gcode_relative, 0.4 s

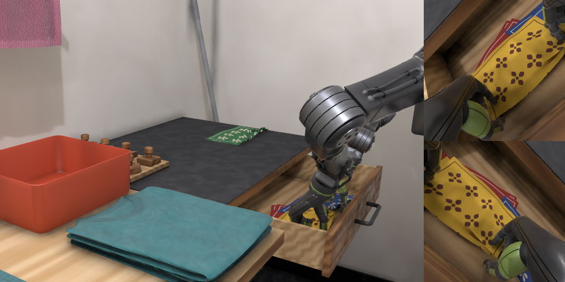R 291 39 656, -27 -1 -96, 94 21 -26, 17, tips 15 24 124, 15 69 125, 6 43 73, -10 40 66, -22 40 59. L 276 237 657, -27 -2 -96, -96 10 27, 15, tips 15 -25 124, 15 -68 125, 7 -43 74, -10 -40 66, -22 -40 58. Base. Camera -82 1258 1201, 53 -80 -27, -83 -56 2

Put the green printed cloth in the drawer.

T1 G91 G1 X1.1 Y0.2 Z10.9 A0.0 B0.0 C0.0 S17.2
T1 M100 (little) 0.3 -0.6 1.1
T2 G91 G1 X1.7 Y0.2 Z11.3
T2 M100 (little) 0.9 1.0 0.8
